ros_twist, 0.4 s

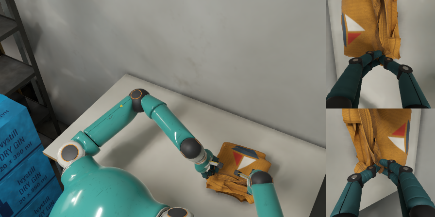R 460 -320 125, 50 28 -82, 83 11 54, 0, tips 0 -8 147, 12 5 147, -12 7 148. L 420 -170 128, 43 -16 -89, -90 -11 -42, 0, tips 0 4 145, 12 -5 147, -12 -9 147. Camera -362 -589 1327, 55 46 -70, 60 -80 -5

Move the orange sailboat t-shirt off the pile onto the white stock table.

right_twist: {linear: {x: -0.006, y: -0.001, z: 0.010}, angular: {x: -0.01, y: 0.03, z: 0.00}}
right_gripper: {position: 0.000}
right_thumb: {thumb_x: 0.000, thumb_y: 0.031, thumb_z: -0.027}
right_index: {index_x: 0.000, index_y: -0.028, index_z: -0.019}
right_middle: {middle_x: 0.000, middle_y: -0.027, middle_z: -0.019}
left_twist: {linear: {x: 0.003, y: 0.002, z: 0.010}, angular: {x: 0.01, y: -0.03, z: 0.00}}
left_gripper: {position: 0.000}
left_thumb: {thumb_x: 0.000, thumb_y: 0.000, thumb_z: 0.000}
left_index: {index_x: 0.000, index_y: 0.000, index_z: 0.000}
left_middle: {middle_x: 0.000, middle_y: 0.000, middle_z: 0.000}
